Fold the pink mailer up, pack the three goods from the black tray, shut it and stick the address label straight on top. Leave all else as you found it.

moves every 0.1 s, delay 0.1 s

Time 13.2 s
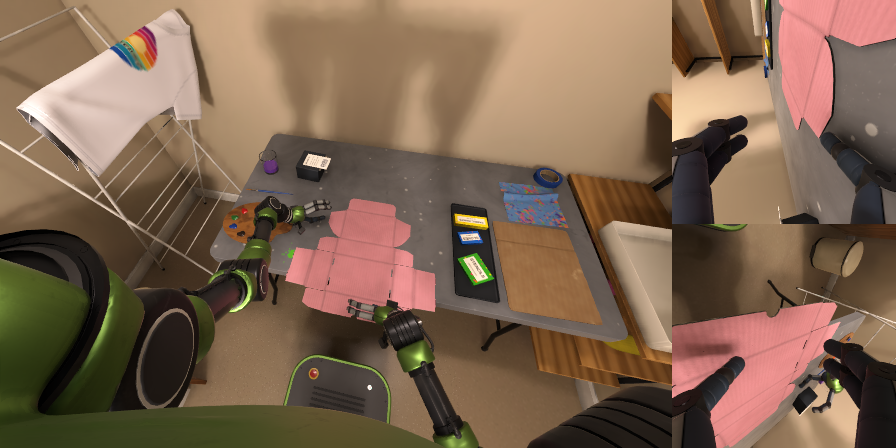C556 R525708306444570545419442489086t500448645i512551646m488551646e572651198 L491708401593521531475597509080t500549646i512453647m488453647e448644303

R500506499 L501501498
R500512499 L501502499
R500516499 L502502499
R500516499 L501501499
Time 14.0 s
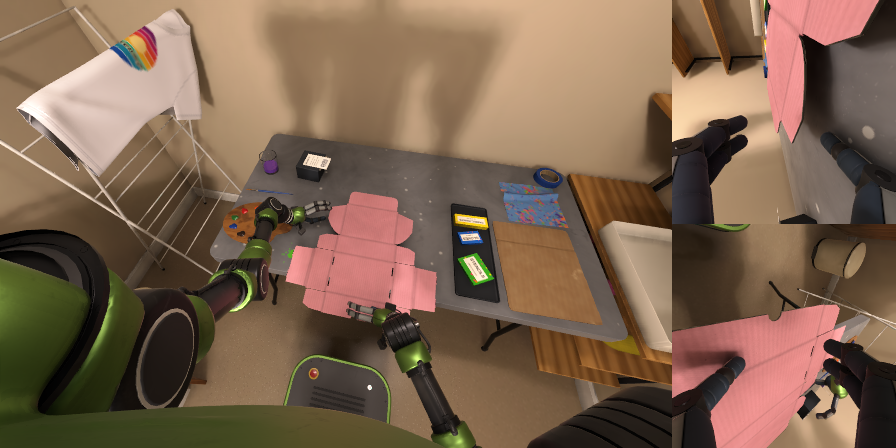C556 R525715306444569545419442489085t500448645i512551646m488551646e571651199 L491708401593521531475597509080t500549646i512453647m488453647e448644303

Rt500499500 L522499495
L534499492
L540499490
L538498491
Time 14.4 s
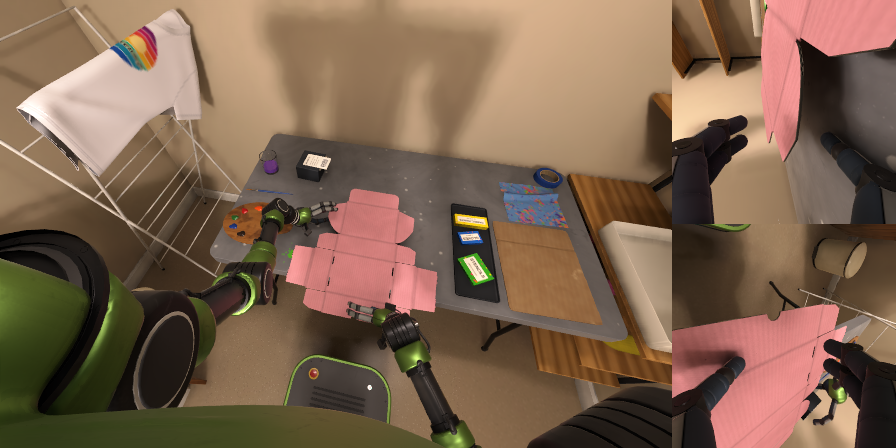C556 R525715306444570545419442489085t500448645i512551646m488551646e571652199 L499708399593521531475597509080t500549646i512453647m488453647e451645302

L525496494
L513495496
hold
L500497499
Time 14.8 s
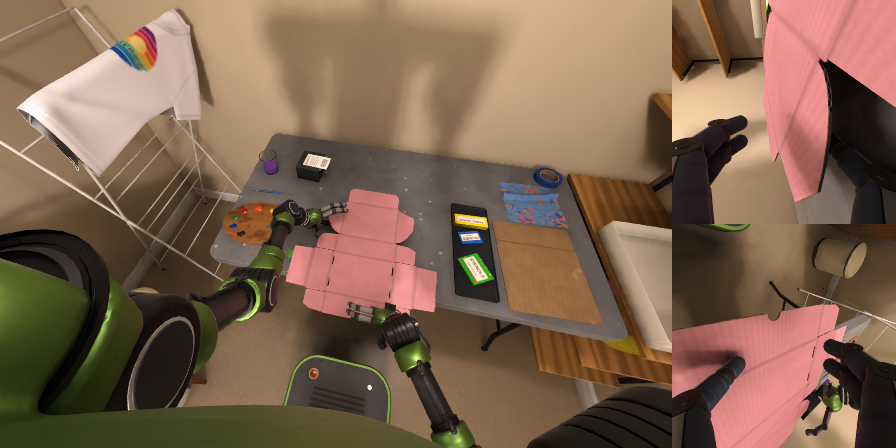C556 R525715306444569545419442489085t500449645i512551646m488551646e571652199 L507707398593521531475597509080t500549646i512453647m488453647e454646299

Rt500498500
hold
hold
hold
hold
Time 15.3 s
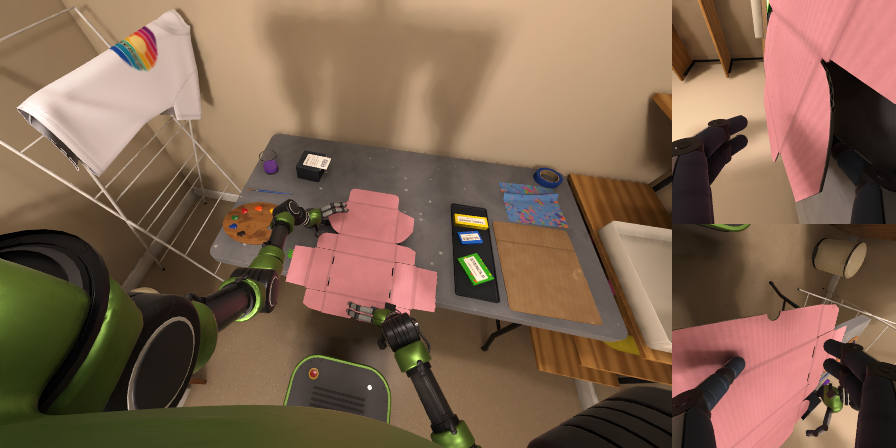C556 R525715306444569545419442489086t500448645i512551646m488551646e571652199 L507707398593521531475597509080t500549646i512453647m488453647e454647298

hold
L500499500
hold
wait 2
R500493499
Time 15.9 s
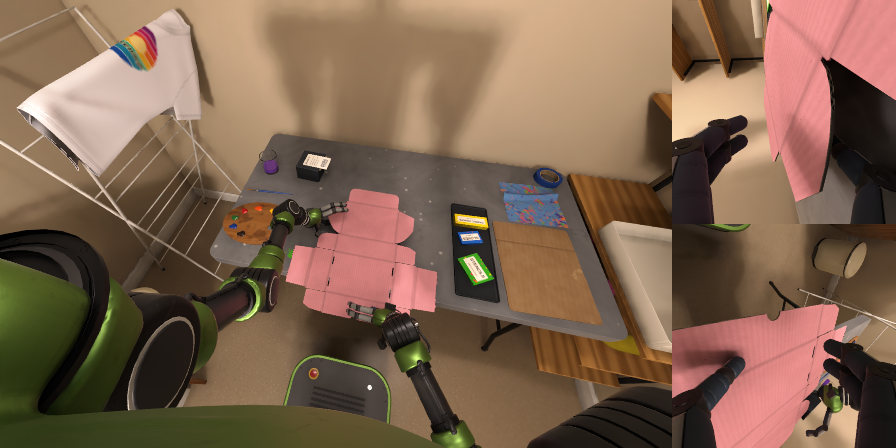C556 R525715306444569545419442489086t500448646i512551646m488551646e571652199 L507707398593521531475597509080t500549646i512453647m488453647e454646299

R500486500
R501477504t500498500
R501474510502500500500t500499500
R495481522512498501500t500501500
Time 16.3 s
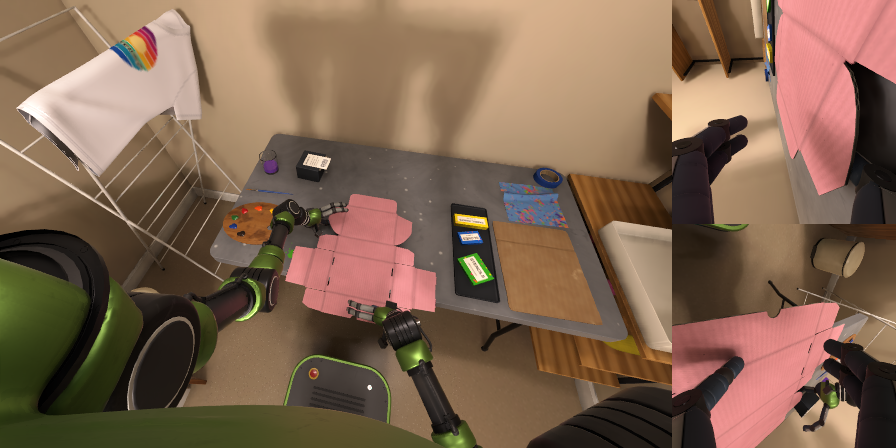C556 R525710307444569545420442489087t500447646i512551646m488551646e571651199 L507707398593521531475597509080t500549646i512453647m488453647e454646299

R487493533522495502500
R481503540530493503500
R480507540532492504500
R485511527524494503500 Lt500499499
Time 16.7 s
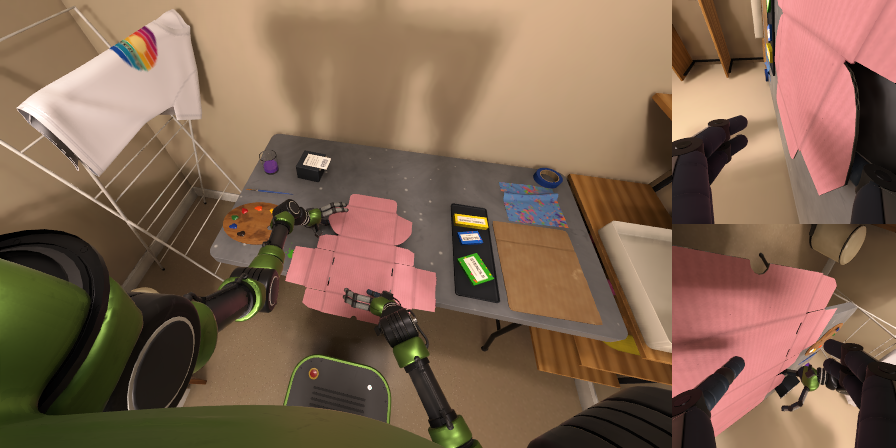C556 R521708319440556557422445471086t500448645i512551646m488551646e571652201 L507707398593521531475597509080t500549646i512453647m488453647e454646299

R491515513
R496514503
R499513500
R500513499 L500496497502501499500
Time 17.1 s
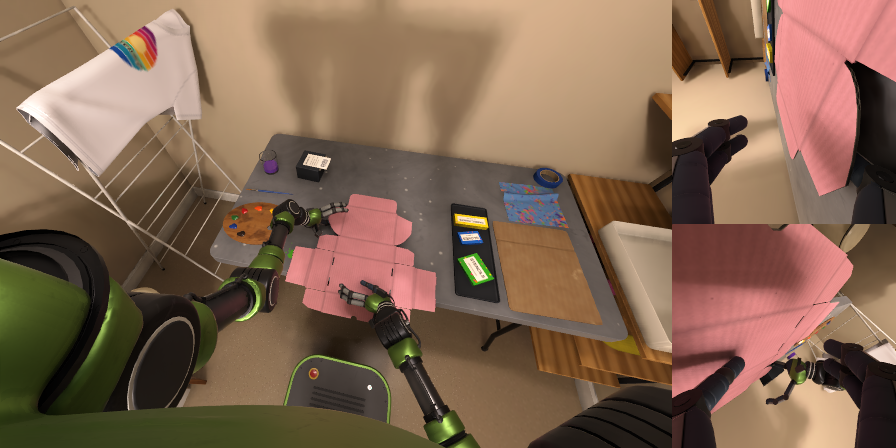C556 R518712324436545562424449459086t500448645i512551646m488551646e570653204 L507707398593521531475597509079t500548645i512453647m488453647e454646298

R500514499 L499492493504503498500
R500513498 L498481486509507496500t500500501
Rt500497500 L497470478513510494500
Rt500495500 L495462468517514492500
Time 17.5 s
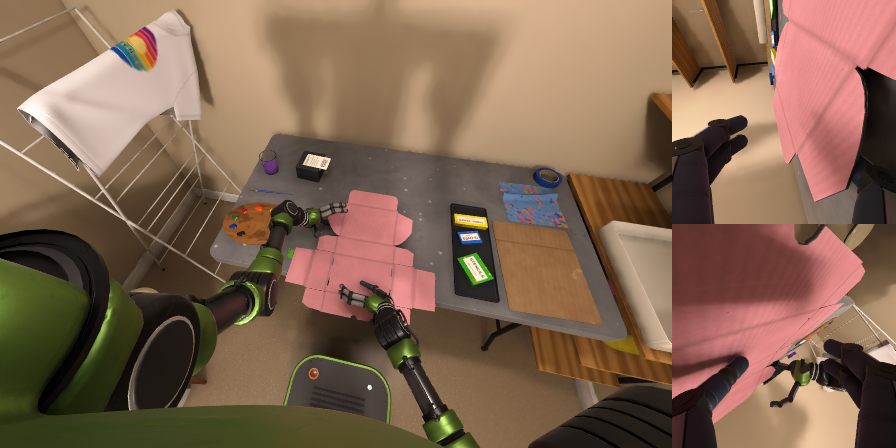C556 R518714325437544564424451458081t500453645i512551646m488551646e569654206 L506704395595516528479596516081t500550645i512453647m488453647e454648297

Rt500492500 L493459459520516491500t500498500
Rt500491500 L491462451521518491500t500497500
R497511497t500489500 L489469445522519492500
Rt500487500 L489479440523518496500t500496500
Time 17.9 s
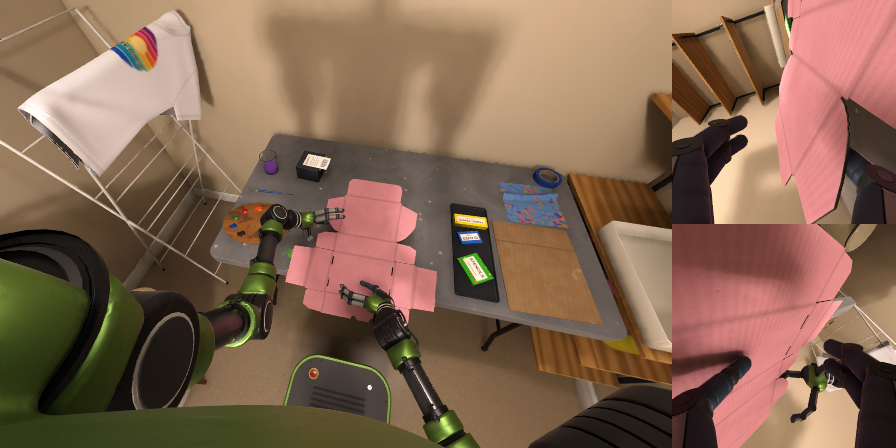C556 R519714325437544564423452458077t500457645i512551646m488551646e570654206 L504690381599503512493591540081t500550645i512453647m488453647e451653286

Rt500483500 L490488438523516500500
Rt500480500 L492500438523514503500
Rt500477500 L492509440523513505500
Rt500474499 L493522447522512505500
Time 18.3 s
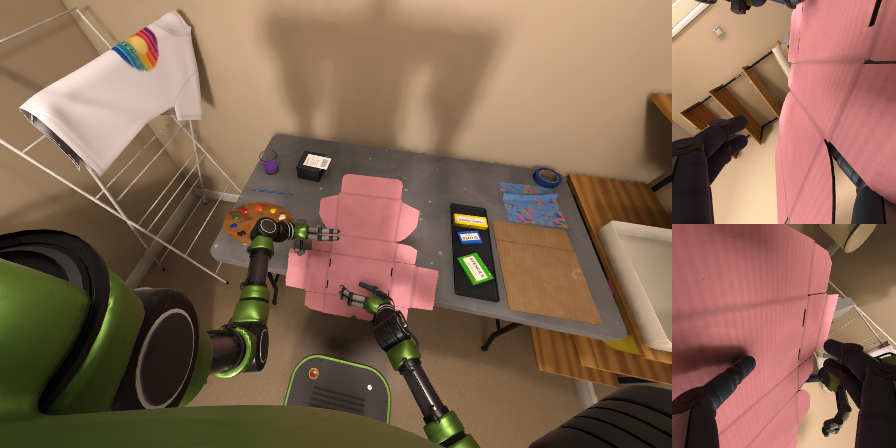C556 R519714325438545564423451459073t500460645i512551646m488551646e570654206 L501686361600503494502576564080t500549645i512453647m488453647e451657271

Rt500471498 L494532456520510506500
Rt500468498 L496537470515506505500
Rt500466497 L498538480510502505500
Rt500465496 L499533488
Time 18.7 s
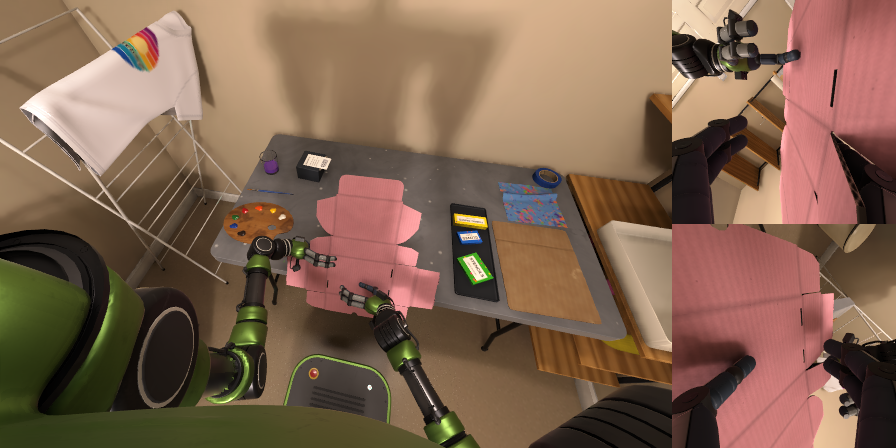C556 R519714325438545564423451459074t500460646i512551646m488551646e570653206 L499696346598512485505560580079t500549645i512453647m488453647e451658259

Rt500464495 L500526492502498502500
Rt500463494 L500517495499498501500t500497501
Rt500462493
Rt500460493 L502498501497500499500
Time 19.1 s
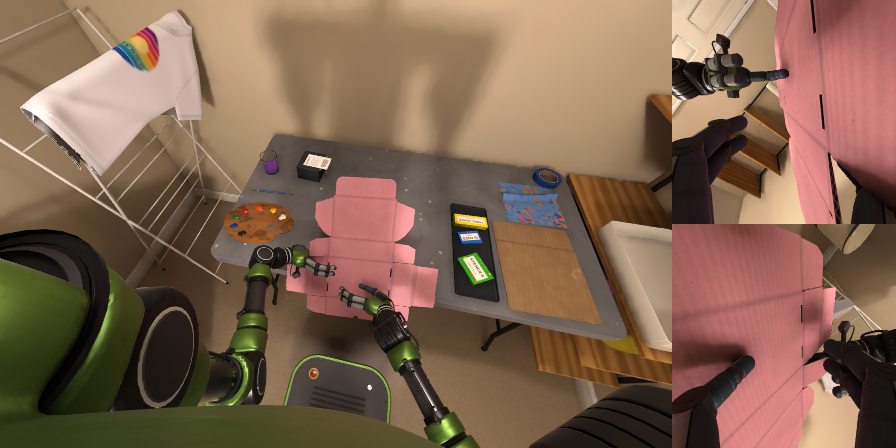C556 R519714324438546564423450460075t500459646i512551646m488551646e571653206 L499703343598516486502556582079t500548646i512453647m488453647e452658256

Rt500459492 L503485507496501498500
Rt500459491 L505469516493500495500t500498500
Rt500458490 L506457529491497492500
Rt500458491 L506461543492493489500
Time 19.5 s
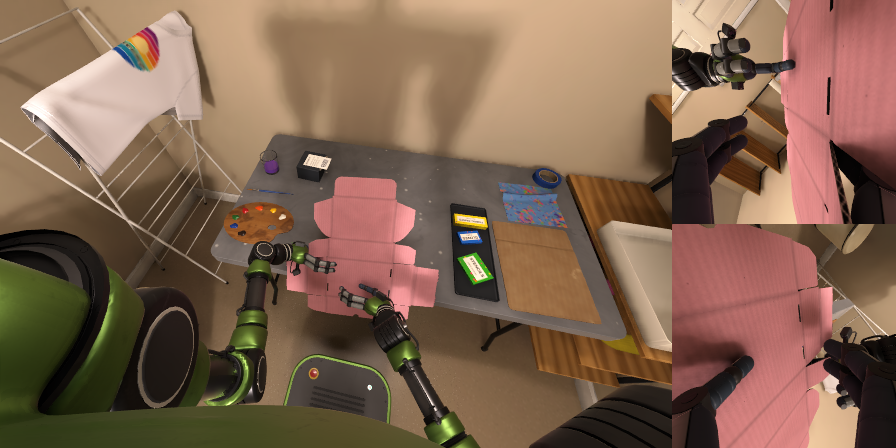C556 R519714324437545563423450460076t500458645i512551646m488551646e571653207 L500697346598512485505560580079t500548646i512453647m488453647e452658257

L507473556494490487500t500498500
L509491564495488486500
L509503565496487487500
L507507548497490491500
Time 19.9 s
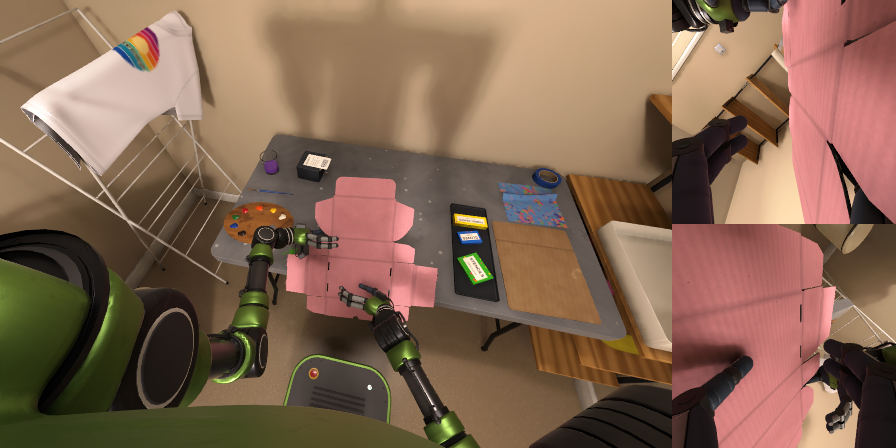C556 R519714324437545563423450460076t500457645i512551646m488551646e571654207 L502688361600498493506564576078t500548646i512453647m488453647e451657269

hold
Lt500500499
L501502503
hold
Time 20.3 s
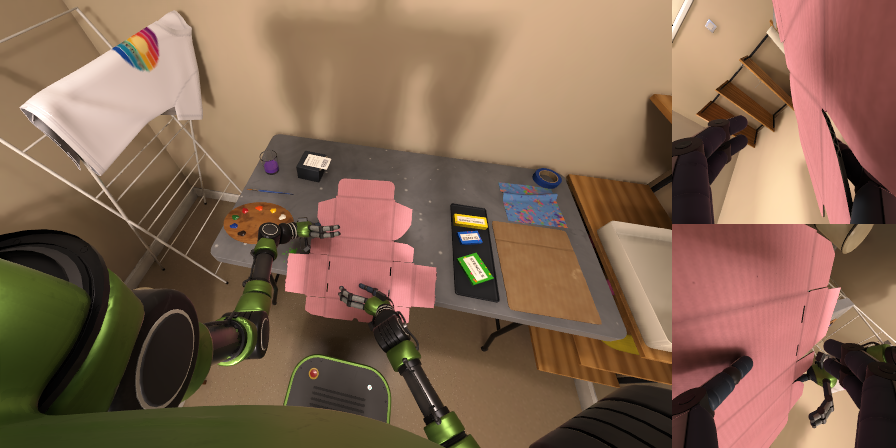C556 R519714324437545563423450460077t500457645i512551646m488551646e571653206 L503689372599490502505566575078t500548645i512453647m488453647e451656277

hold
hold
Lt500500501
hold
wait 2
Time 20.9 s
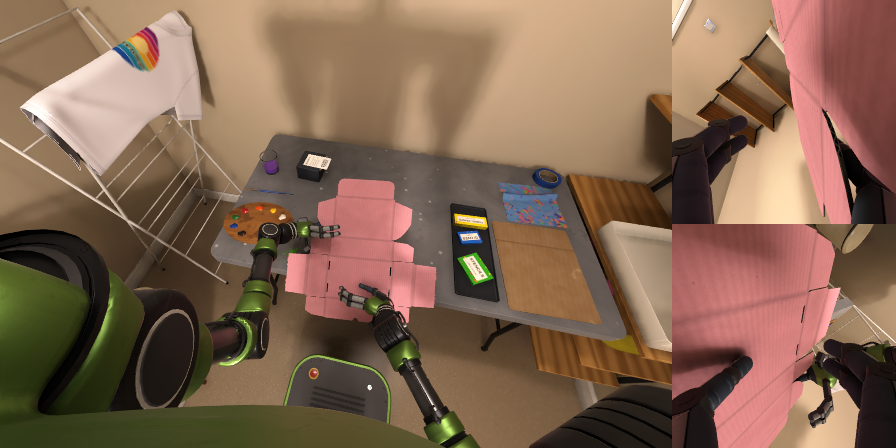C556 R518714324437545563423450460077t500457645i512551646m488551646e571653206 L503689372599490502505566575079t500548646i512453647m488453647e451656277

Lt500501500
hold
hold
hold
Lt500499500
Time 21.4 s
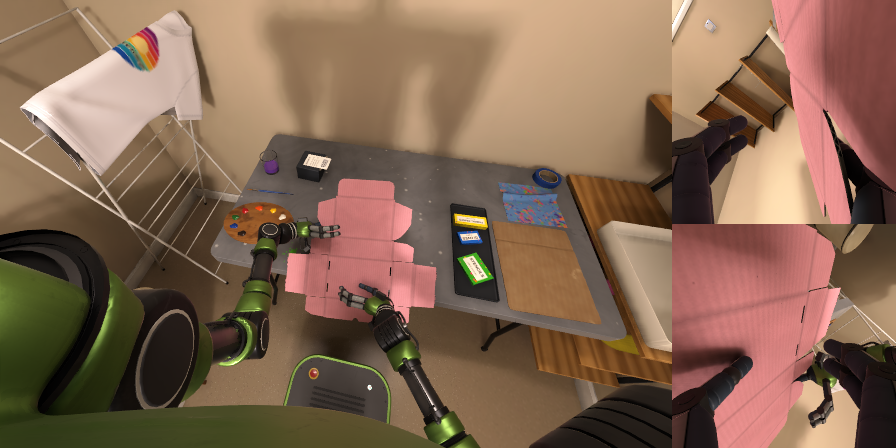C556 R518714324437545563423450460077t500457645i512551646m488551646e571653206 L503689372600490502505566575079t500549645i512453647m488453647e451656277

hold
hold
hold
hold
hold
hold
hold
hold
hold
Lt500499499
hold
hold
hold
hold
Lt500499501
hold
hold
hold
hold
hold
hold
Lt500500501
Lt500501500
hold
hold
Lt500499500
hold
Lt500499500
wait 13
Lt500499499
hold
hold
hold
hold
Lt500500501
hold
hold
hold
hold
hold
hold
Lt500499500
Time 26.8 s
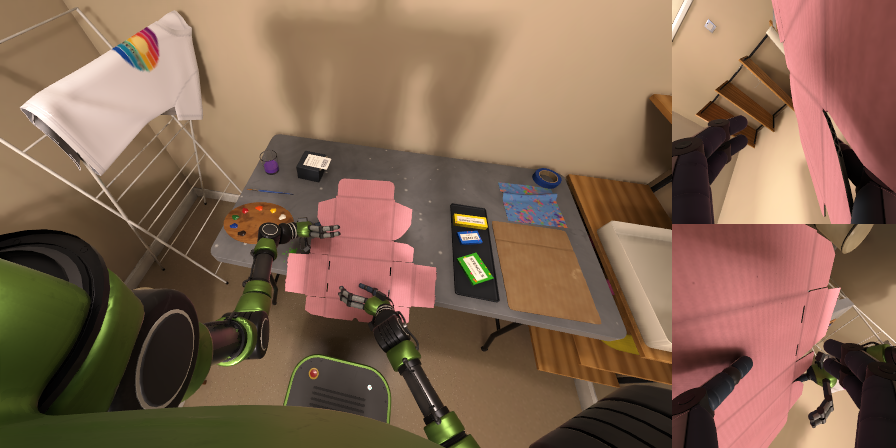C556 R518714324437545563423450460077t500457645i512551646m488551646e571653206 L503689372600490502505566575079t500549646i512453647m488453647e451656277

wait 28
Lt500501500
Lt500501500
Lt500500501
Lt500499500
hold
hold
hold
hold
hold
hold
hold
hold
hold
hold
L501502503i500501500m500501500
L501504508495498501500i500505500m500505500
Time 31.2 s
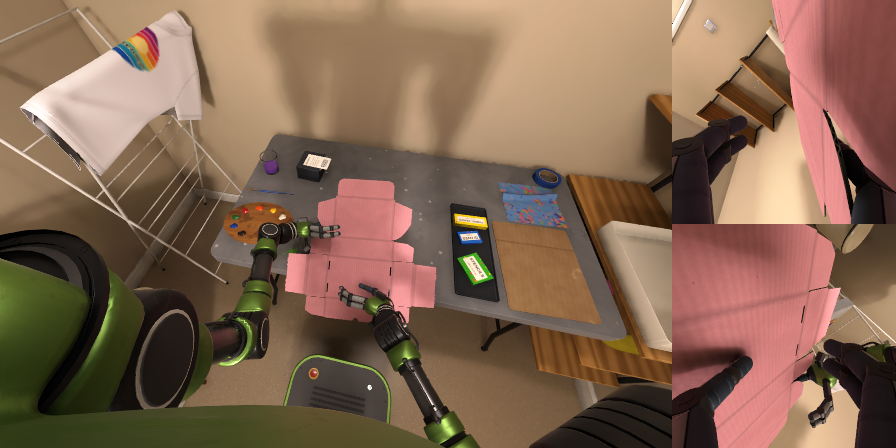C556 R518714324437545563423450460077t500457645i512551646m488551646e571653206 L503689372600490502505566575079t500549646i512453647m488453647e451656277

L500506514490496502500
L499506517487494502500i500505500m500505500
L499506517486493503500i500505500m500505500
L499507517485493503500i500505500m500505500
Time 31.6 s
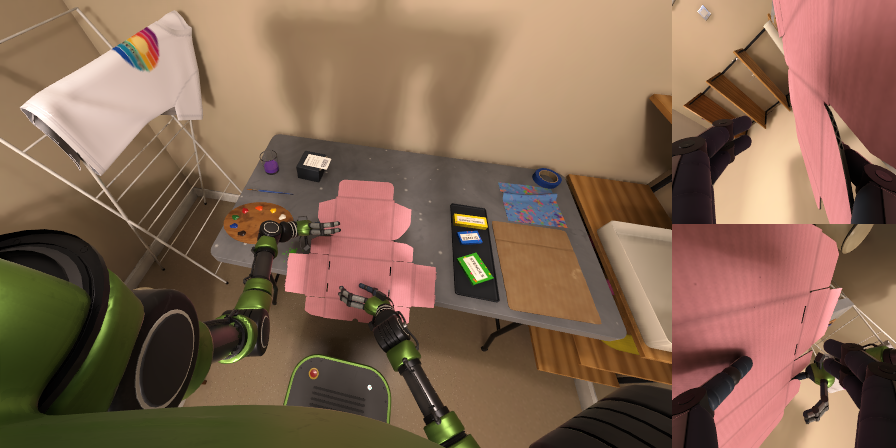C556 R518714324437545563423450460077t500457645i512551646m488551646e571654206 L503690376599492508501573568074t500549646i512457646m488457646e451655278

L499509517485493503500i500505500m500505500
L499510518485494503500i500505500m500505500
L498511517485494503500i500505500m500505500
L498512517485494503500i500505500m500505500
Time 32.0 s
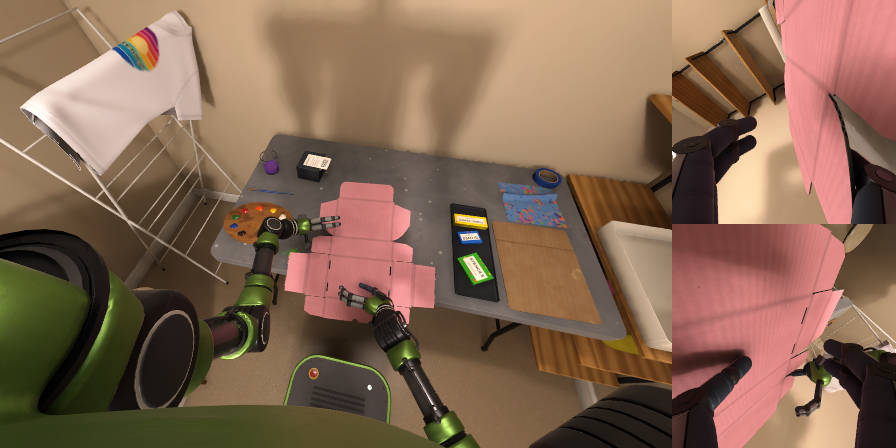C556 R518714324437545563424450460078t500455645i512551646m488551646e571654206 L502693381599497516493584554069t500549645i512463647m488463647e451655280

L498512516485493503500i500505500m500505500
L498512516485493503500i500505500m500505500
L498513515485493503500t500499500i500505500m500505500
L497513515485493503500i500505500m500505500
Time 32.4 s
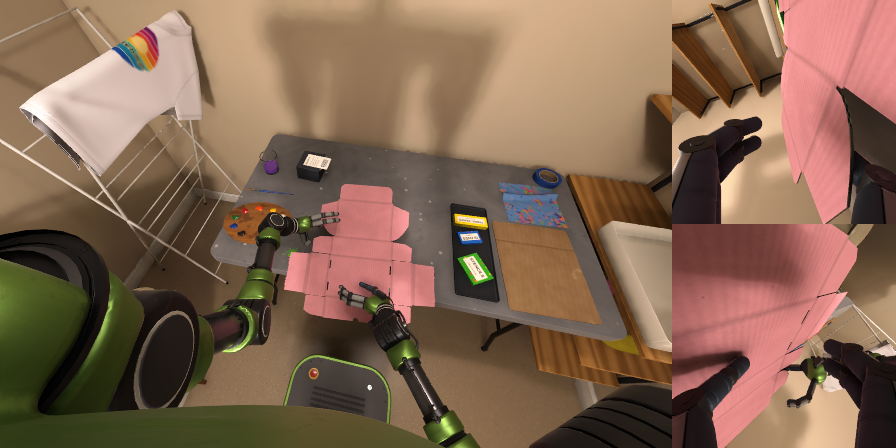C556 R518714325437544564424450459080t500453645i512551646m488551646e571654206 L501697386597504524487592538064t500550645i512469647m488469647e451654283

L497513514486494503500i500505500m500505500
L497514513488495502500t500499500i500505500m500505500
L497514511491496502500t500499500i500505500m500505500
L497515509493497501500t500499500i500505500m500505500
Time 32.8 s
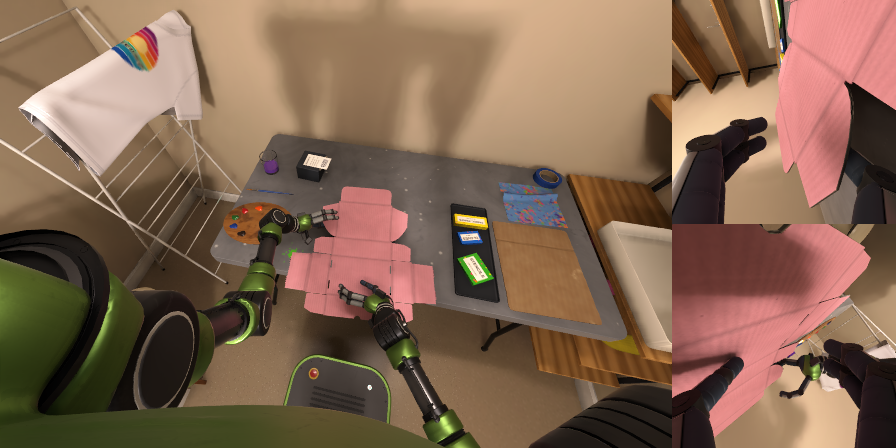C556 R518713325437544564424451458088t500446645i512551646m488551646e570654206 L500701390595510529483596522059t500551645i512474647m488474647e451652287

L499515506494498501500t500499500i500505500m500505500
Rt500472492 L500513505496498501500i500505500m500505500
L500511503i500505500m500505500
Rt500473493 L500509502t500499500i500505500m500505500
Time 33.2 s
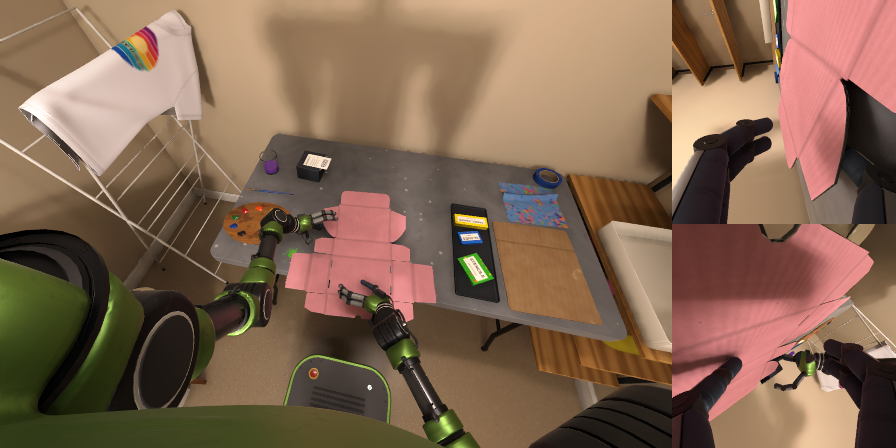C556 R518713325437544564424452457089t500445645i512551646m488551646e571654206 L499706392594512531482597516055t500551645i512479647m488479647e451650292

Rt500474493 L500509502i500505500m500505500
L500508502i500505500m500505500
Rt500475494 L500507501i500505500m500505500
Rt500476494 L500507501i500505500m500505500
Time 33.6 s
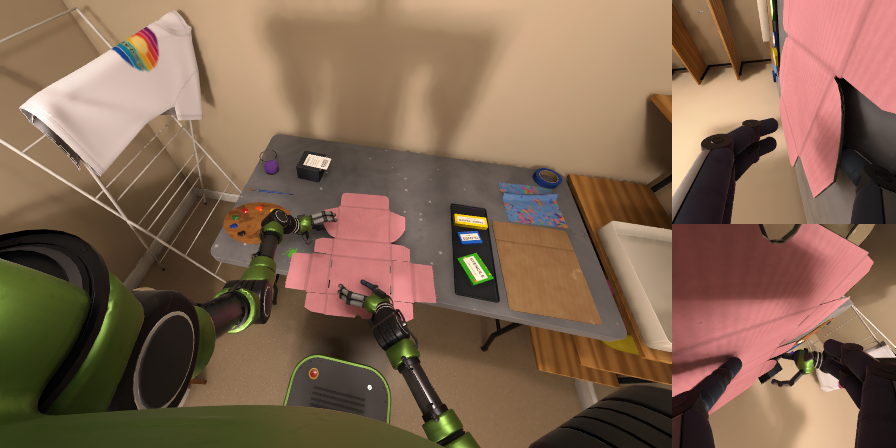C556 R518713326437543564424452457089t500445645i512551646m488551646e570654207 L499708393594514532481597515046t500549646i512486647m488486647e451650294

L500507501i500505500m500505500
Rt500478494 Li500505500m500505500
Rt500478495 Li500505500m500505500
Rt500479495 Li500505500m500505500
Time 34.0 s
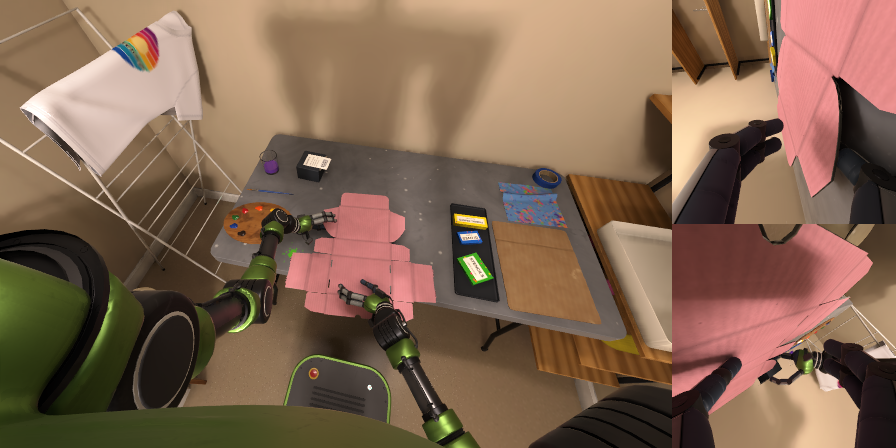C556 R518713326436543564424452457089t500444645i512551646m488551646e570654207 L498708393593515532479597514039t500547646i512491647m488491647e451650294

Lt500498499i500502499m500502499
Rt500480496 Lt500494499i500503498m500503498
Rt500481496 Lt500490499i500505497m500505497
L501506500t500492499
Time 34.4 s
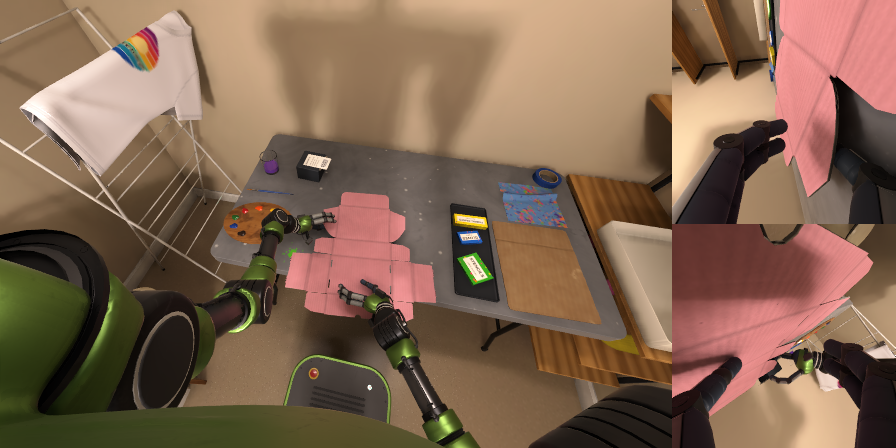C556 R518713326436543564424452457089t500445645i512551646m488551646e570654207 L498709393593516532479597514029t500542646i512496645m488496645e451650294

Rt500482496 Lt500491498i500508498m500508498
Lt500492498i500508498m500508498
Rt500482497 Lt500493499i500508499m500508499
Rt500483497 Lt500494499
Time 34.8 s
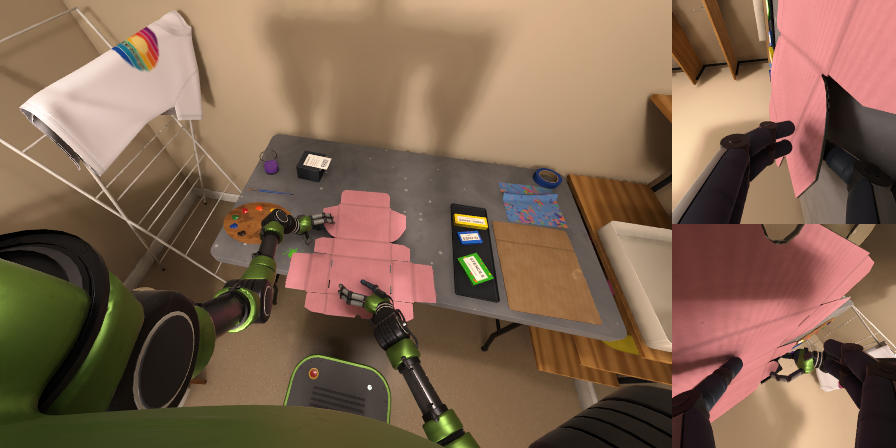C556 R518713326437543564424452457088t500446645i512551646m488551646e570654207 L498709393593516532479597515011t500531645i512504643m488504643e451650294

Lt500494499
Rt500483497 Lt500494499
Lt500495499
Rt500483497 L502501500t500496499
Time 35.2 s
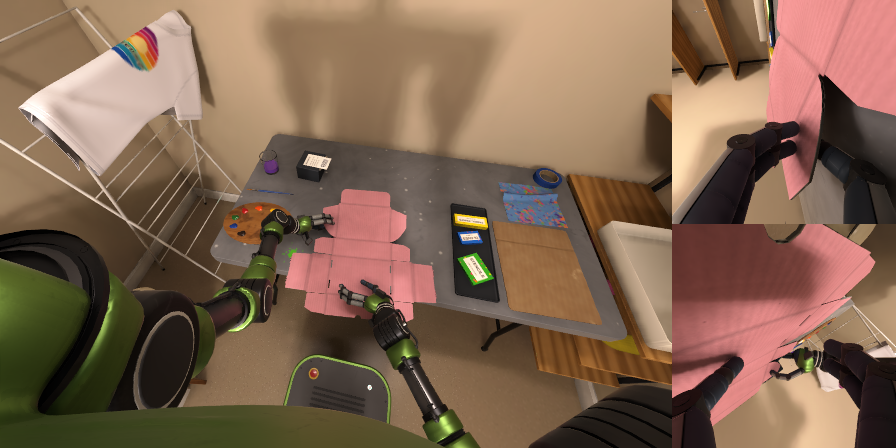C556 R518713325437544564423452457087t500447646i512551646m488551646e570654206 L498710393594515532480597515002t500526644i512507643m488507643e451649294

R499509497 L506491501500498500500t500501500i500491503m500491503
R497506495 L510479504500494501500t500512501i500469506m500475505
R494501494t500484497 L510476504500494502500t500520501i500456504m500454504
R493496494 Lt500519501i500457501m500454501
